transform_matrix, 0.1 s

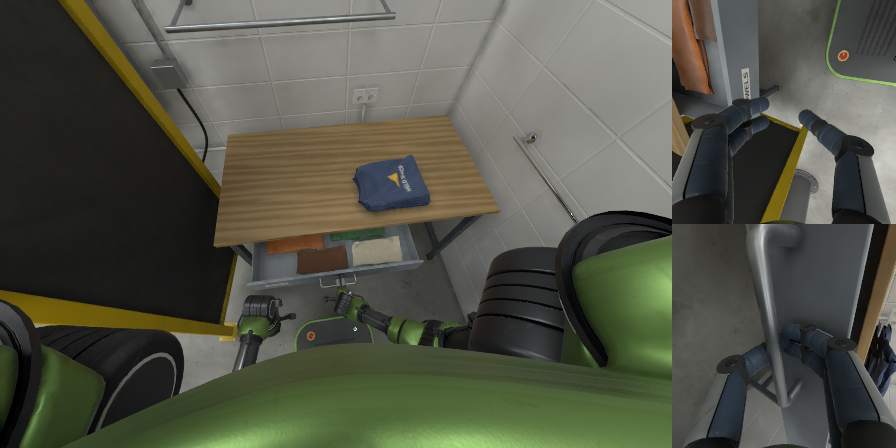R 345 -61 717, 80 0 -60, 60 -1 80, 0, tips 0 -3 144, 12 6 145, -12 6 144. L 228 198 835, 37 0 -93, -93 1 -37, 32, tips 0 25 145, 12 -24 146, -12 -24 146. Base. Head -8 62. Camera 94 -9 1754, 46 -6 -88, -14 -99 0
right matrix: 0.005 0.600 0.800 0.345 1.000 -0.006 -0.001 -0.061 0.004 0.800 -0.600 0.717; gripper: 0.000; thumb: 0.000 -0.003 0.144; index: 0.012 0.006 0.145; middle: -0.012 0.006 0.144
left matrix: -0.006 -0.930 0.367 0.228 -1.000 0.008 0.002 0.198 -0.005 -0.367 -0.930 0.835; gripper: 0.032; thumb: 0.000 0.025 0.145; index: 0.012 -0.024 0.146; middle: -0.012 -0.024 0.146
base: 0.000 0.000 0.000
head: -0.138 1.083

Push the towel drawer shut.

right matrix: 0.006 0.602 0.798 0.365 1.000 -0.007 -0.002 -0.061 0.004 0.798 -0.602 0.718; thumb: 0.000 0.012 0.135; index: 0.012 -0.003 0.140; middle: -0.012 -0.002 0.140
left matrix: -0.007 -0.930 0.367 0.228 -1.000 0.008 0.002 0.198 -0.005 -0.367 -0.930 0.835; gripper: 0.033; thumb: 0.000 0.025 0.146; index: 0.012 -0.024 0.147
